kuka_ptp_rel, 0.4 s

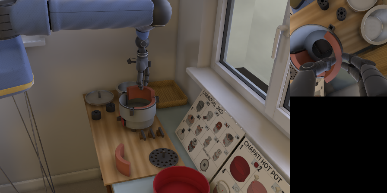R joints 89 17 -113 88 -67 0 119, 784 -16 977, 0 0 -100, 74 67 0, 12, tips 0 -18 176, 15 17 178, -15 17 177. Torso joints 926. Camera -96 -1410 1847, 47 73 -50, 84 -54 1

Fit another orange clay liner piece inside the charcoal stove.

PTP_REL {A1 -1.19, A2 -0.41, A3 -0.86, A4 -1.10, A5 1.26, A6 -0.66, A7 -0.58}
GRIP(0.4)
SET_torso({t1 1.9})
